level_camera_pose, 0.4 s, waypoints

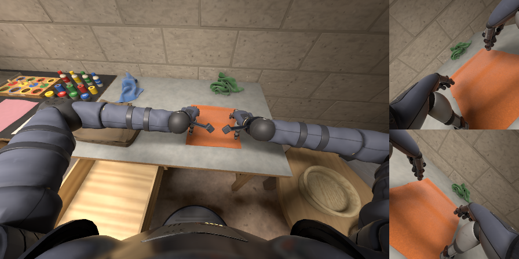R 187 484 386, 0 97 22, -6 -22 97, 93, tips 15 -7 125, 21 100 125, 4 101 125, -12 101 122, -28 97 106. L -3 484 407, 3 97 22, -27 22 -94, 92, tips 15 7 125, 21 -100 125, 4 -100 125, -13 -101 121, -28 -101 104. Base. Head 0 53. Camera 1366, 0 80 61, 100 0 0
R547621346500597522494478597093t500500500i500500500m500500500r500500500l500500500 L499621352503597522473522406092t500500500i500500500m500500500r500500500l500500500 B500500500 E500500

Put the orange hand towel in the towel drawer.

R548628361500600501495499600092l499503499 L501628366500600502471502404092
